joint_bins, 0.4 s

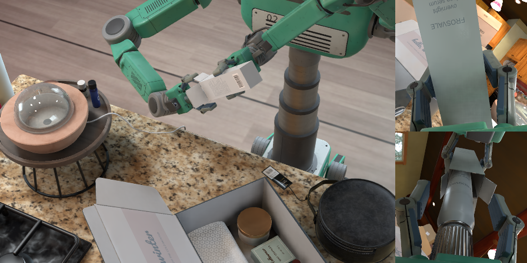R joints 59 46 108 106 52 -44 -68, 521 -118 277, 22 70 68, -21 -65 73, 76. L joints 143 -10 50 110 -146 -89 10, 552 -40 364, 97 -2 25, -20 -64 74, 52. Torso joints 333. Camera 1538 407 1386, -59 -32 -74, -44 90 -3

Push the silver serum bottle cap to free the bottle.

128 129 128 129 129 129 128 84 128 128 128 128 128 128 128 108 128
